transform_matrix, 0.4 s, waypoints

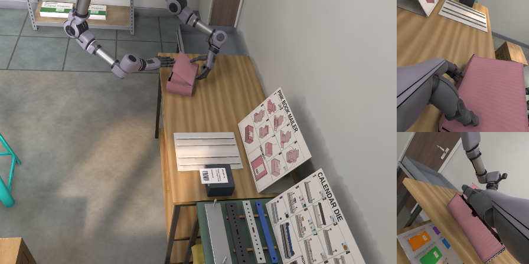R 286 -70 852, 26 38 -89, 47 75 46, 30, tips 56 104 74, 30 143 97, 5 154 101, -20 146 96, -44 122 86. L 467 24 888, -71 -32 -63, -66 60 44, 88, tips 15 5 124, 25 -99 125, 5 -98 125, -11 -40 67, -27 -38 60. Base. Camera 940 -1434 2039, -17 66 -73, 91 39 14
right matrix: -0.845 0.467 0.259 0.286 0.534 0.755 0.380 -0.070 -0.018 0.460 -0.888 0.852; gripper: 0.030; thumb: 0.056 0.104 0.074; index: 0.030 0.143 0.097; middle: 0.005 0.154 0.101; ring: -0.020 0.146 0.096; little: -0.044 0.122 0.086
left matrix: -0.236 -0.665 -0.709 0.467 -0.729 0.603 -0.323 0.024 0.642 0.441 -0.627 0.888; gripper: 0.088; thumb: 0.015 0.005 0.124; index: 0.025 -0.099 0.125; middle: 0.005 -0.098 0.125; ring: -0.011 -0.040 0.067; little: -0.027 -0.038 0.060
base: 0.000 0.000 0.000

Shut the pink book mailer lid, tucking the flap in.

right matrix: -0.840 0.488 0.236 0.290 0.542 0.757 0.366 -0.070 0.000 0.436 -0.900 0.850; gripper: 0.027; middle: 0.005 0.150 0.105; ring: -0.019 0.141 0.102; little: -0.045 0.122 0.085
left matrix: -0.240 -0.655 -0.717 0.464 -0.726 0.611 -0.316 0.024 0.645 0.445 -0.622 0.887; gripper: 0.072; thumb: 0.015 0.004 0.125; index: 0.024 -0.089 0.127; middle: 0.005 -0.098 0.126; ring: -0.011 -0.039 0.066
